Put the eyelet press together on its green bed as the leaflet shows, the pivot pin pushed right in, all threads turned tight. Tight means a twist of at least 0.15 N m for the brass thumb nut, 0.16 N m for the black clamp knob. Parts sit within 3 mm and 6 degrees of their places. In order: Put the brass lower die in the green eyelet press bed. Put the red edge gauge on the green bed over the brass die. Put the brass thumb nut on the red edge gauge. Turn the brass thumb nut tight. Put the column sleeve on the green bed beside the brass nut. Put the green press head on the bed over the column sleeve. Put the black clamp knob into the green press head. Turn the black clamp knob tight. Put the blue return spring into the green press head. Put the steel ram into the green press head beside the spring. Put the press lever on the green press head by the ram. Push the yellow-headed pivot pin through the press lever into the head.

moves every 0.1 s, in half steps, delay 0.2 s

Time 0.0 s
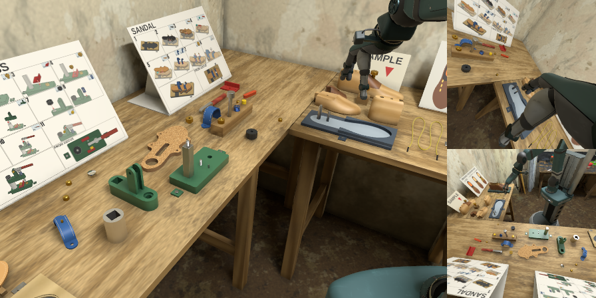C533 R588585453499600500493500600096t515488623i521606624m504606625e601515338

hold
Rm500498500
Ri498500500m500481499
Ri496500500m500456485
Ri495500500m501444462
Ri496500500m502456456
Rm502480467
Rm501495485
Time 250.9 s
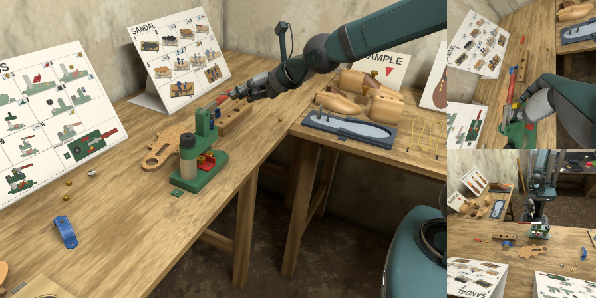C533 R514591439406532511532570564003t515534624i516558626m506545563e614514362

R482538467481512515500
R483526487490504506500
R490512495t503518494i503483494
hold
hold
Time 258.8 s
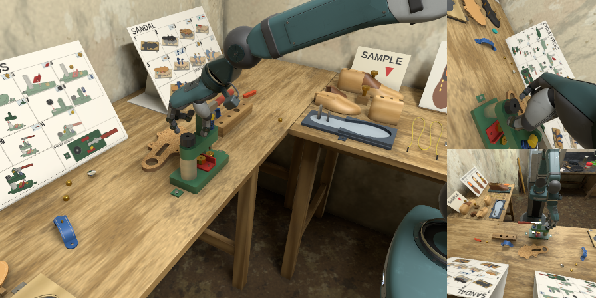C533 R487605423504598522401500517030t516516625i515578626m507544574e588520374

R500500500500500500500
hold
Rt500506500i500495500
hold
Rt500506500i500495500
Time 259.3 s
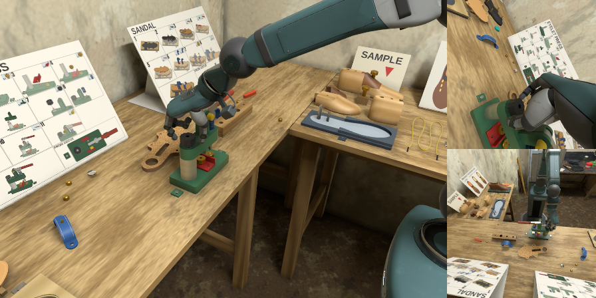C533 R487607423504597522401500517029t516517625i515577626m507544574e587520375

Rt499505500i500494500
R500500500498502500500t499504500i500494500
Rt500504500i500494500
Rt500505499i500495499
Rt501515496i502486496m500500497
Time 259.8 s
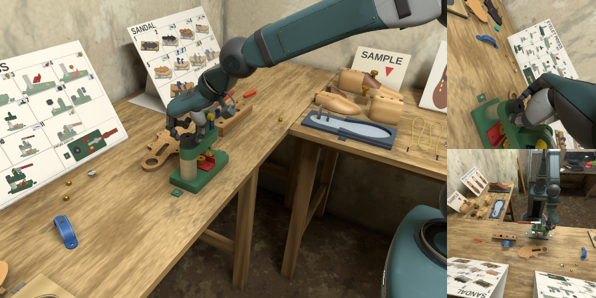C533 R487607423504598521402500517019t515523625i515570626m507544574e587520375

R500500500498504500500t502524492i503477492
R500500502490514502500t503526491i504475491m500500497
R500498504484522505500t503526491i504474491m500500497
R500498504482526505500t504526492m500500497
R502498504480528507500m500500497
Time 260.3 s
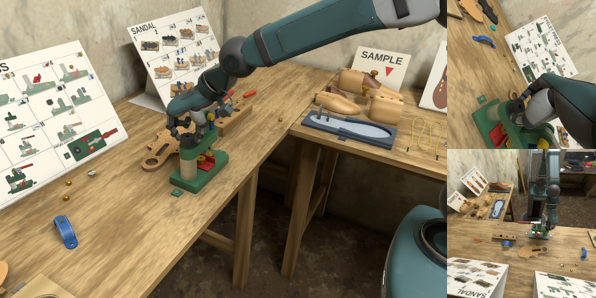C533 R487607423504599515404500526016t513525624i516568625m507544571e587520375

R502498504480528507500m500500497
R502498506482526507500t508527492m500500497
R502498506490518504500t511526492m500500497
hold
Rt514527492m500500497
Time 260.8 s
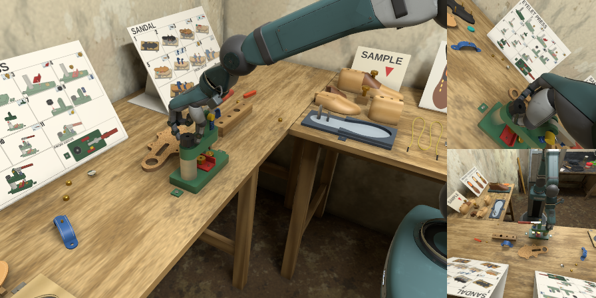C533 R487607423499600499412500547016t508525624i517568625m507544566e587520376

hold
hold
Rt515527492i501476492m500501499
R504498504
R504496506t516527492
hold
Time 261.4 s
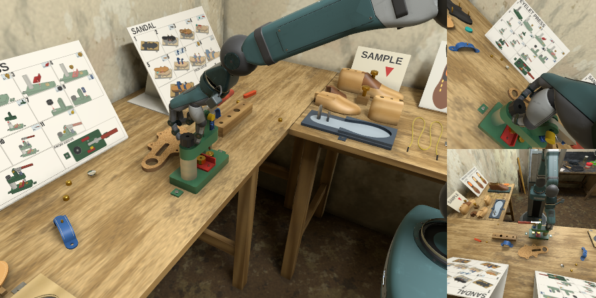C533 R487607423499600499412500547016t508525624i516568625m507544563e587520376

Rt517527491i503476492
hold
hold
R504498506504496498500t510516497i501487497
R504498506510488496500t501501500i500499500
R504498504512484495500t500498500i500502500
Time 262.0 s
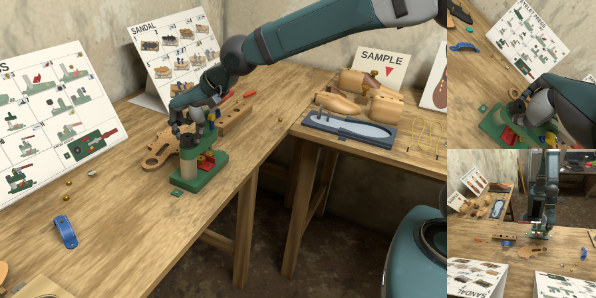C533 R487607423500600501411500545017t509524624i516568625m507545563e587520376

R504498504512484495500t499496500i500504500
R502498504508488496500t501491500i500508500m500499502
R502500502506490496500t503492500i500509500m500499506
Rt505495500i500506500m500499508
R500500500i500502500m500499507
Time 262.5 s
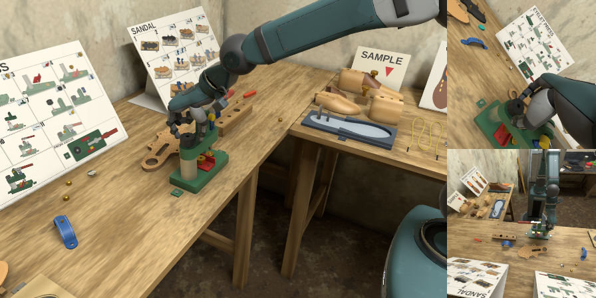C533 R487607424503599510405500532028t510517624i516576626m507544565e587520375

Rt503500500i500499500m500500506
R500500500
hold
hold
R500500498
R498500498
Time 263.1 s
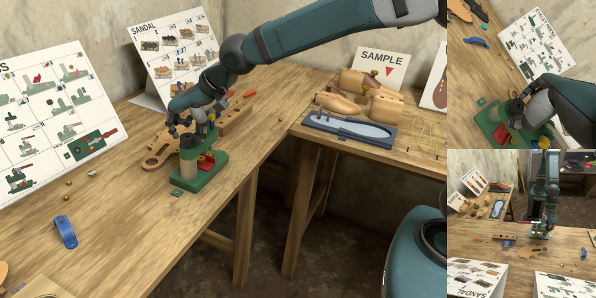C533 R487607424504599510405500532030t515515624i516578626m507543574e587520375

R498500498
hold
hold
R502472500498502502500t500506500i499494500
R504444500496508504500t501502500i500497499
R510428501485526511500t501511499i501490498m500500499
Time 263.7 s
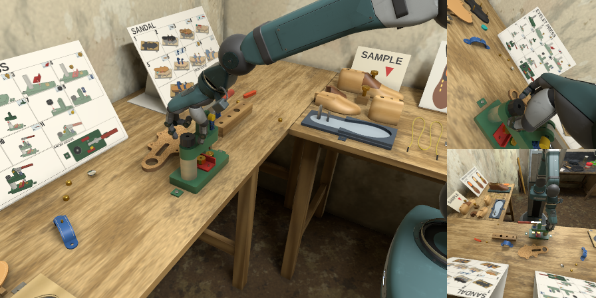C533 R487607423504599510405500532030t515515624i516578626m507543574e587520375

R514428503473544517500t500504500i500495500m500500501
R516442503467552522500
R516458501465554522500t499502501i499499501
R516472503465556522500i500498500
R518478505465556524500t500504500
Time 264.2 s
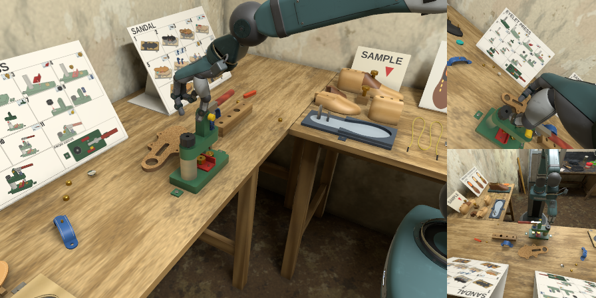C533 R490589423489599491422497562019t515523624i515570625m507543574e596517371

R520482505465556526500t501509498i501489498m500500499
R518486503463554526500t500501500i500499500m499500500
R518490503463554526500t501509498i501492498m500500498
R518492505463554526500t499497501i499505501m500500501
R518494507463554526500t500497501
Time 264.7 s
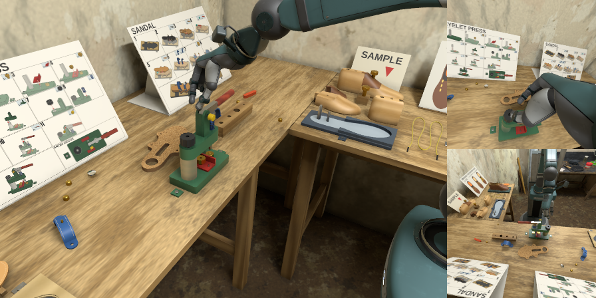C533 R493583422453584472467512593009t515529624i516564625m506543574e604515367

R518498507463552526500i499505501m500500501
R520502505461552528500
R520502505461552528500t500499500
R520506507461550528500
R520510507461550528500
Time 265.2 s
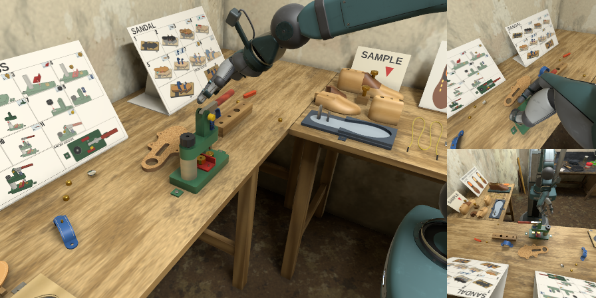C533 R497582424424561476503539592014t515526625i515567625m507543575e610514364

R520514507459550530500
R522520509459550530500
R522530509459548530500
R522540509461546528500
R520546507471534521500
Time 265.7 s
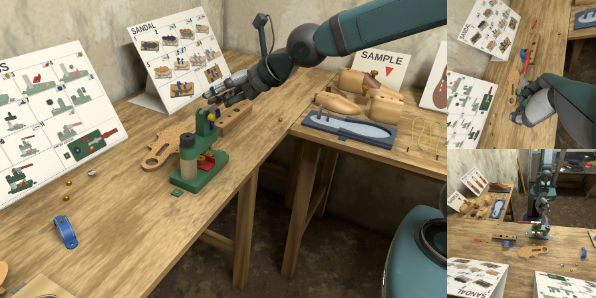C533 R502585426405531500524573564014t515526625i515567625m507543575e614514362

R514548505481522513500
R508532504490512506500
hold
hold
hold
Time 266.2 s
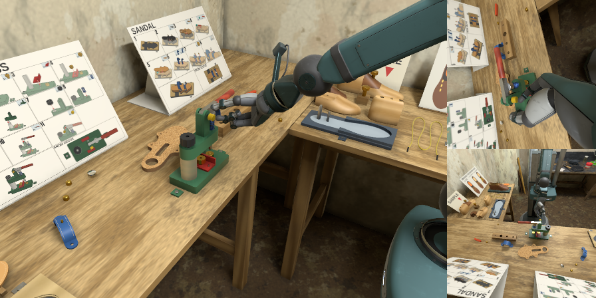C533 R505594428403518518525587542014t515526625i515567625m507543575e612514363

R494500502
R490500504
R490500506
R490500506
R492500504
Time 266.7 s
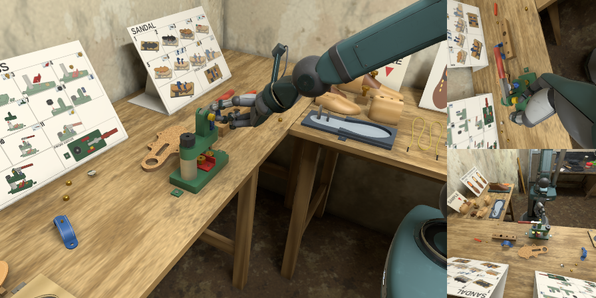C533 R504594429403519518525587542014t515526625i515567625m507543575e610514364

R494500502
R496498502
R496498502
R496500502
hold
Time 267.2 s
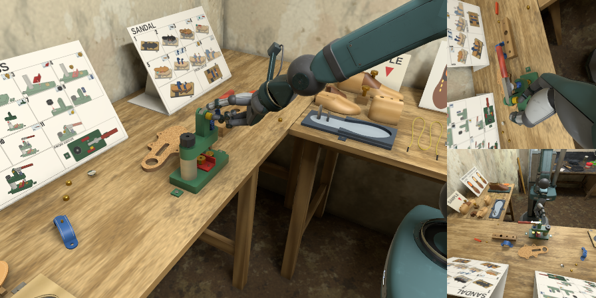C533 R502594430403519518525587542014t515526625i515567625m507543575e609514365

hold
R504500498
R512500493
R517500489
R519500487
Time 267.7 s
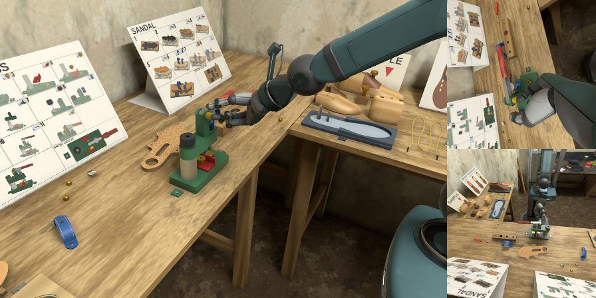C533 R503594429403519518525587542014t515526625i515567625m507543575e610514364

R514500491
hold
hold
hold
hold
hold
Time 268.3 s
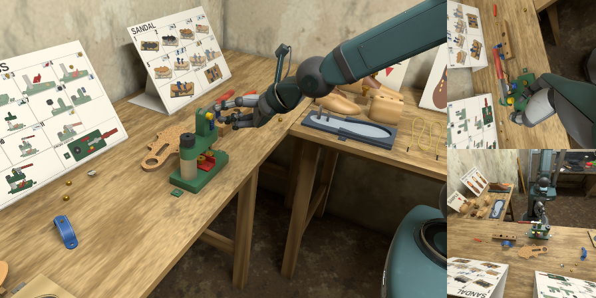C533 R506594428403519518525587542014t515526625i515567625m507543575e612514363

hold
R502470500504496498500t500488500i500512500
R504440500508492494500t500483500i500517500
R510420499517482485500
R514414499525472477500
R518420499531466472500i500503500
R520436497533464472500
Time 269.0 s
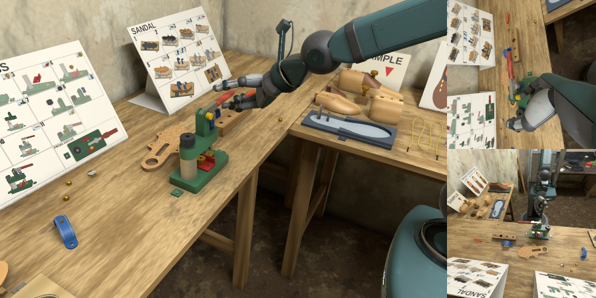C533 R508579427404528508527579556038t515510625i515583625m507543574e620514358

R524450497531464472500
R524462495527466475500
R516480497517480485500
hold
hold
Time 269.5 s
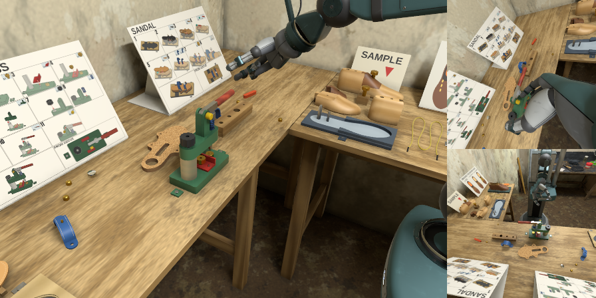C533 R514568425413549491523556580039t515509625i515584625m507543574e625515353

R498500500500500500500
hold
hold
hold
hold
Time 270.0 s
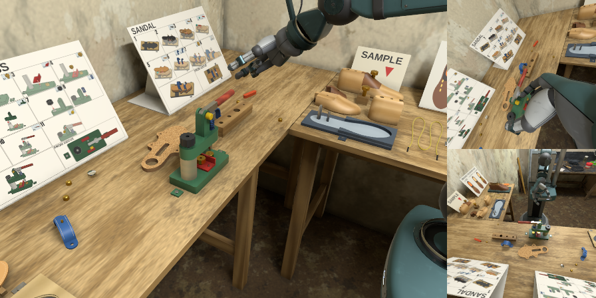C533 R514568426413549491523555580039t515509625i515584625m507543574e625515353

hold
hold
hold
hold
hold
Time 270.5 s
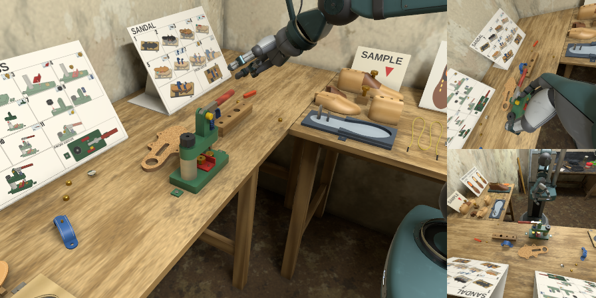C533 R514568426413549491523555580039t515509625i515584625m507543574e625515353

done
